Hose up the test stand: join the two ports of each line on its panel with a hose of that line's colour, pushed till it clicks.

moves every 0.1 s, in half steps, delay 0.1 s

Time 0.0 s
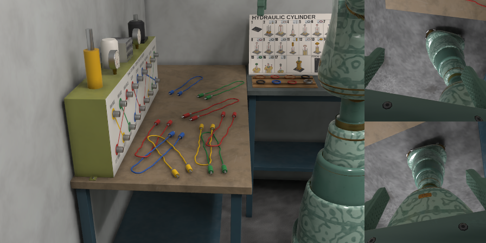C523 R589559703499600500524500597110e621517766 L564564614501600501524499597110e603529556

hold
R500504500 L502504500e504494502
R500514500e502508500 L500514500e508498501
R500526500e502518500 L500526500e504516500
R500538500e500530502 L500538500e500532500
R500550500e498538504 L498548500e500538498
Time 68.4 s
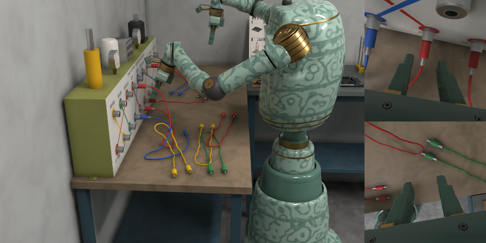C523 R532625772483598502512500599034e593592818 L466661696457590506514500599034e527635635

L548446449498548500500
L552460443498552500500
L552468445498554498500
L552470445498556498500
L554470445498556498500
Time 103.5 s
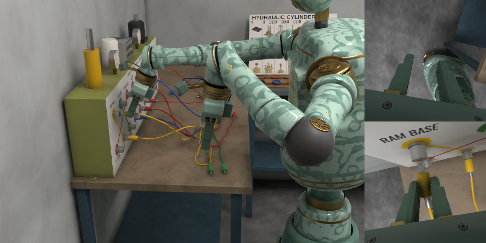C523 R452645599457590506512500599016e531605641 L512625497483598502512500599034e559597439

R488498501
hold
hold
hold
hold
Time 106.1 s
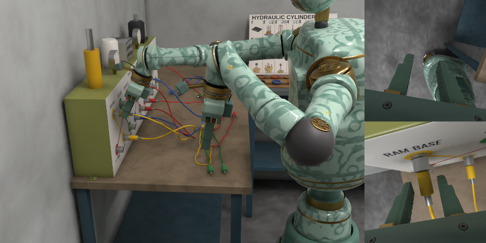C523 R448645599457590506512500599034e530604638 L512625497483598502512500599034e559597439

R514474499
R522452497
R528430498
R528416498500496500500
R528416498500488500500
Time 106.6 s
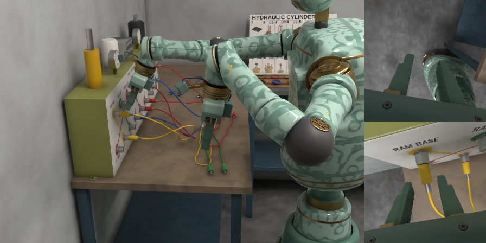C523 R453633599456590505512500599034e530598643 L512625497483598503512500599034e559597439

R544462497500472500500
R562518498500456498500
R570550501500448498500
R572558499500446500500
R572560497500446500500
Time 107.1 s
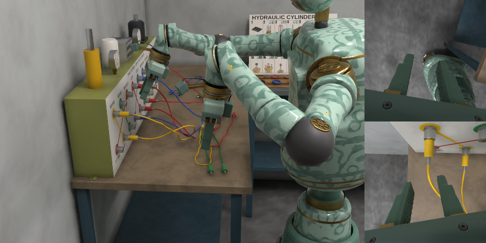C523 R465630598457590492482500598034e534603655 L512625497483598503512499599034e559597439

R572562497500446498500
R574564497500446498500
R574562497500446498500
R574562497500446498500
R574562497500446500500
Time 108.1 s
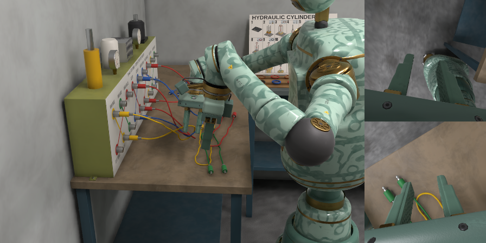C523 R506664597485590460407500536034e556630676 L512625497483598503512500599034e559597439

R560548500500458500500
R542534501500470500500
R526520502500482500500
R514508501500490500500
hold
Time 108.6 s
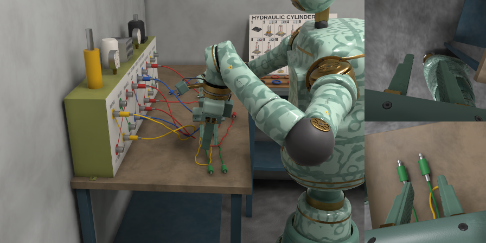C523 R520675597499590457400500503034e563636678 L512625497483598503512500599034e559597439

hold
hold
hold
R501506488
R500514474500498500496
R499524454
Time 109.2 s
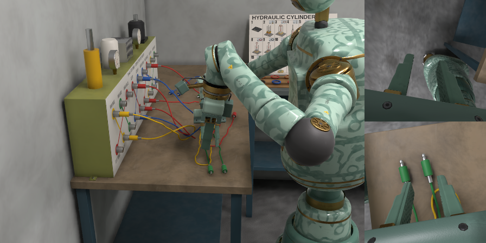C523 R520677595500590457400500501031e562636677 L512625497483598502512500599034e559597439

R500534434502496500497
R501540422500494500500
R501544424500494500500e487538431
R502548440
R501546460500498502500
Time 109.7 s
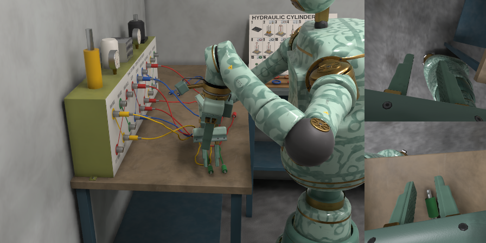C523 R520687577502591458400501496027e557644662 L512625497483598502512500599034e559597439

R501538480
R500528498
R498516534
R495504568
R497500574
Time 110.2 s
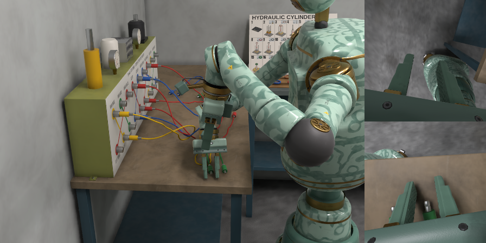C523 R520696578502591458400500495027e559648659 L512625496483598503512499599034e559598439

R498502560
R498502534
R499502512
hold
R502502502500500500473
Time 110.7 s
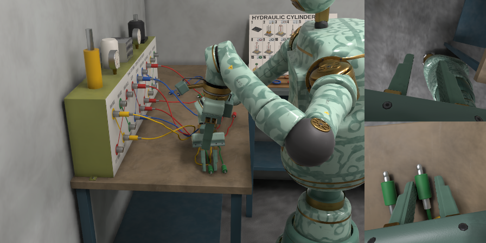C523 R519696588502590457400500495027e564646668 L512625496483598503512500599034e559597439

hold
hold
hold
hold
hold
R500490502
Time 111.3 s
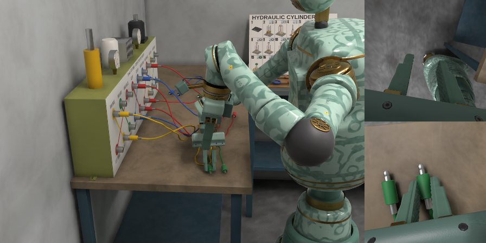C523 R519696588502590457400500495016e564646668 L512625497483598503512500599034e559598439

R500476506502500500500
R499450510
R501430516
R494420524500506498500
R486420529500516498500
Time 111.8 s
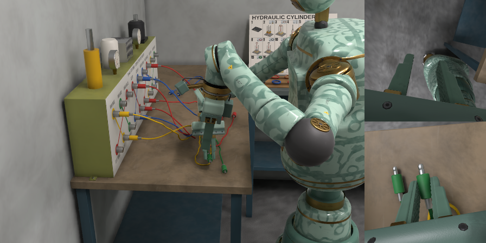C523 R519684591501591458400500496016e562641672 L512625497483598503512500599034e559597439

R469436540500530500500
R456458551500544500500e510478529
R450474555500552498500
R448482553500552500500
R448486553500552500500
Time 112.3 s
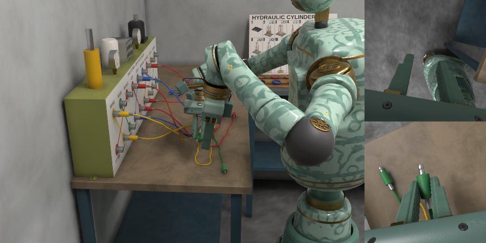C523 R508670604487591460405500533016e562633680 L512625497483598503512500599034e559597439

R448486555500554500500
R448486555500554500500
R450486555500552500500
R452486555502552500500
R452484555502552500500
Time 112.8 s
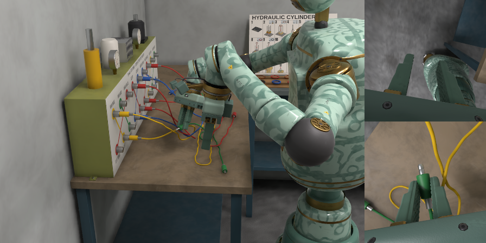C523 R494667619469591471433501575016e563629684 L512625497483598502512500599034e559597439

R450484555500552500500
R450486557500552500500
R452486557500552500500
R454486555500552500500
R452492555502552500500
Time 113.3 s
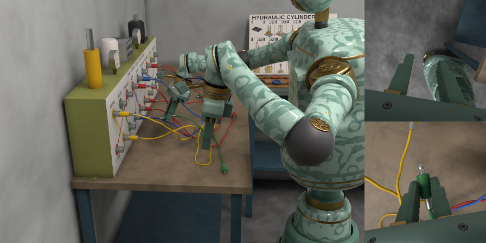C523 R480662637459591492482501598016e560624684 L512625497483598502512500599034e559597439

R448502555502550500500
R449524543500536502500
R452544527500522502500
R459554513
R468554506502502500500
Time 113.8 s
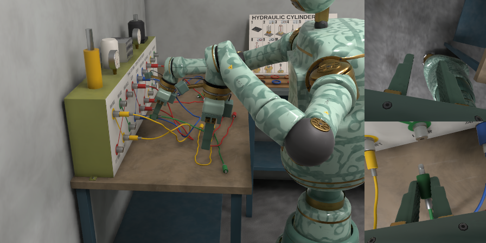C523 R468669647458591505512500599016e555625679 L512625497483598502512500599034e559597439

R478544501
R486530499500500502500
R494514500
hold
hold
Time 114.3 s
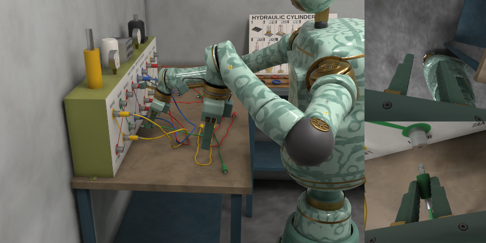C523 R463677647458591505513500599016e553628673 L512625497483598502512500599034e559597439

R492504503500500502500
R483506507502500506500
R478506507501500508500
R478506505500500506500
R480502505
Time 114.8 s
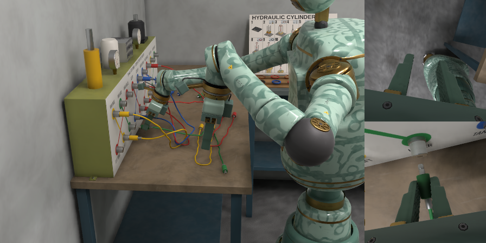C523 R459679648455589506512500599016e552629672 L512625497483598502512500599034e559597439

R482498503500500502500
R484498501
R486498501
R490500501
hold
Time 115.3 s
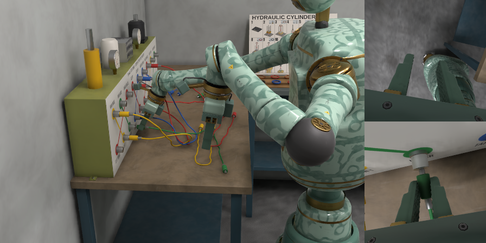C523 R455679649454589506513500599016e549628669 L512625497483598502512500599034e559597439

hold
R492500501
R486500501
R480500501
R476500502
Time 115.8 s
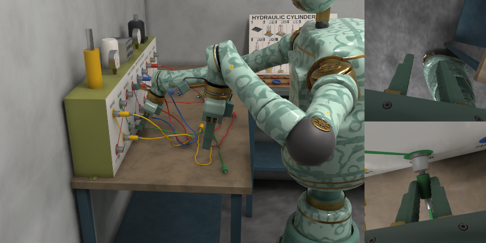C523 R455679649455589506512500599016e549628668 L512625497483598503512500599034e559597439

R474500502
R476500502
hold
hold
R482500503
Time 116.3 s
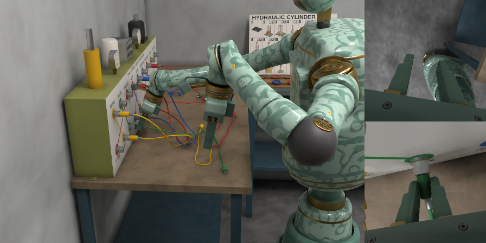C523 R454679649455589506512500599016e547627666 L513625497482598503512500599034e559597439

R488500501
R494500500
R500500498
hold
hold
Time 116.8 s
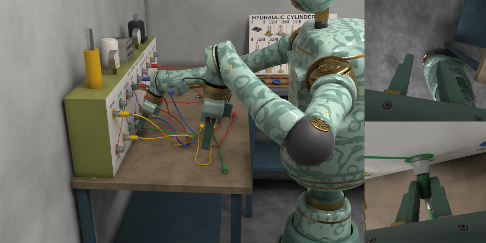C523 R454679649454589506513500599016e548628668 L512625497483598502512500599034e559597439

hold
hold
R500500498500500502518
hold
hold
hold
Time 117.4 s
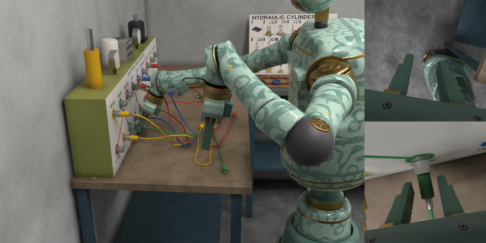C523 R454679649454588506513500599034e548628668 L512625497483598502512500599034e559597439

R502498500
R506488500
R514474499
R528452498
R542436495
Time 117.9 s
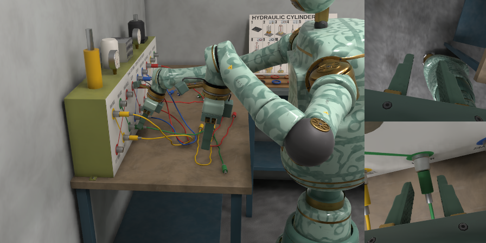C523 R456675649453588506513500599034e549628670 L512625497483598503512500599034e559597439

R563430494
R579432493500498498500
R590444502500488498500
R593460512500478498500
R584486530500464498500
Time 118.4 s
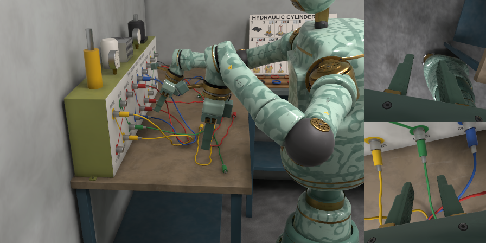C523 R475658648453588503507500600034e559623683 L512625497483598503512499599034e559597439

R573510543500452496500
R565522548500446496500
R563526550500444498500
R563526552500444498500
R563524552500446500500
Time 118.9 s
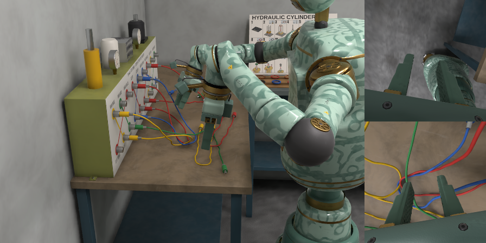C523 R494662660458589483461500592034e581619699 L512625497483598503512499599034e559597439

R561524552500446500500
R563526552502444498500
R563526552502444498500
R563526552502446500500
R562526554502446500500
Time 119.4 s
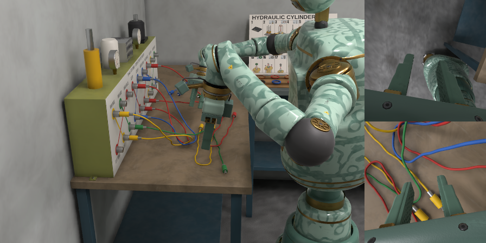C523 R512669674473590465421500561034e597612705 L512625497483598503512500599034e559597439

R564526554502446500500
R559524550504448500500
R551520544504454500500
R538514531502468500500
R525510520500480500500
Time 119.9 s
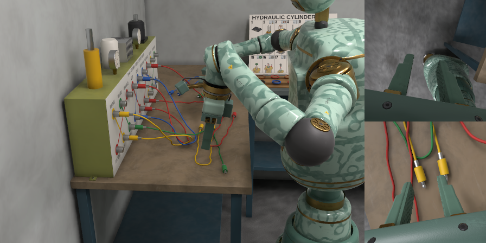C523 R528675687492590458402500519034e602609706 L512625497483598503512500599034e559597439

R511504509
hold
hold
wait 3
R498500500
hold
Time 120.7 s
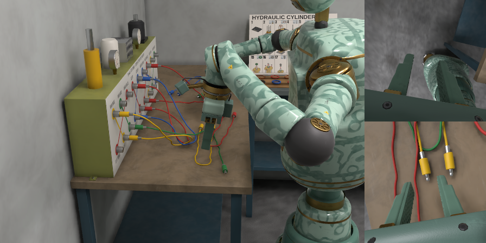C523 R530676689494590458401500513034e603608706 L512625497483598502512500599034e559597439

hold
hold
R502508498502498500497
R500520494
R499538490
R499552488500500500494
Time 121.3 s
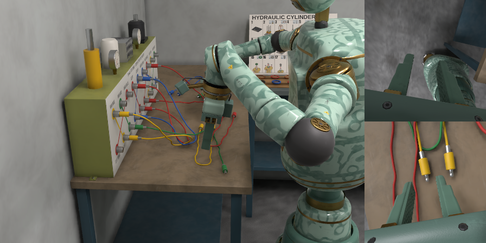C523 R530679689495591458401500512031e602610706 L512625497483598502512500599034e559597439

R499556486
R499554488500498500500
R499544484
R499530482
R499518482
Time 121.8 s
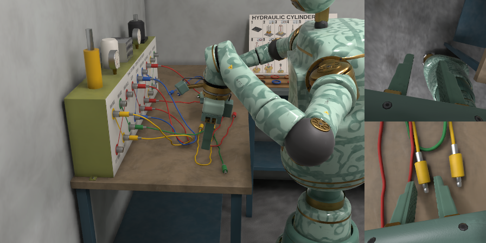C523 R529693685496591458401500511025e600618704 L512625497483598502512500599034e559597439

R499510484
R499504490
hold
hold
R500502500500500500475
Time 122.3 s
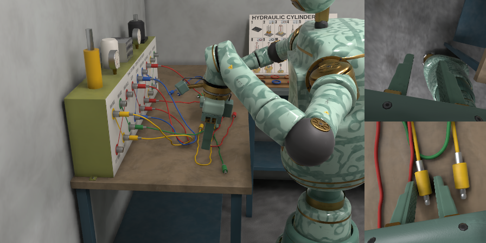C523 R529695682496591458401500511025e599620703 L512625497483598502512500599034e559597439

hold
hold
hold
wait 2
R500490496
R501478492
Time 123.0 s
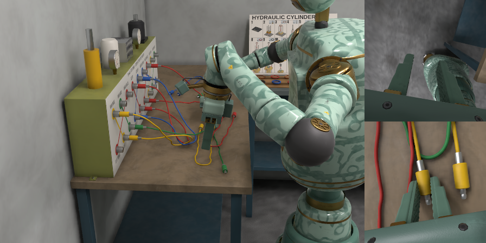C523 R529695681496591458401500511017e599620703 L512625497483598502512500599034e559598439

R500472476
R501476456
R502486440
R501494432
R495498429498500500500
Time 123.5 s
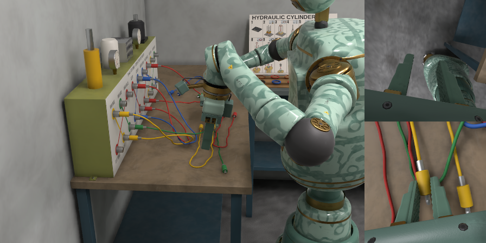C523 R529690671495591459401500511017e600618704 L512625497483598502512500599034e559597439

R490500433
R484500437
R480502443
R479508450
R485514461
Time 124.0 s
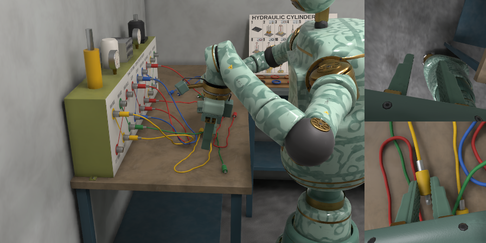C523 R524691653495591458401500511017e594624701 L512625497483598502512500599034e559597439

R490518475
R495518486
R498512494
hold
hold
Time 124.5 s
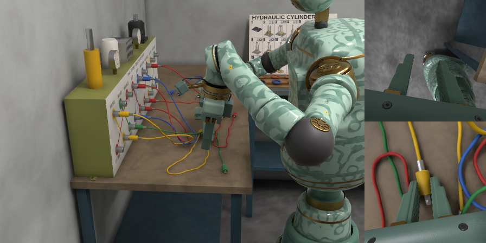C523 R522695648495591458401500511017e590629697 L512625497483598502512500599034e559597439

hold
hold
R500498500500500500517
hold
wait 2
R502498500
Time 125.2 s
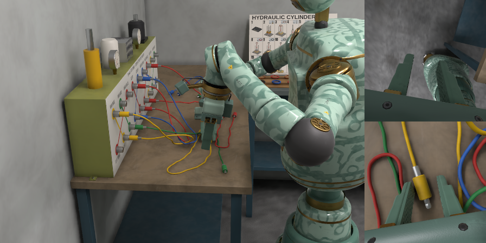C523 R522695648495591458401500511034e590629697 L512625497483598502512500599034e559597439

R502488502504500500500
R502476504510500499500
R501454508520500497500
R503434508526500498500
R508424497528498496500
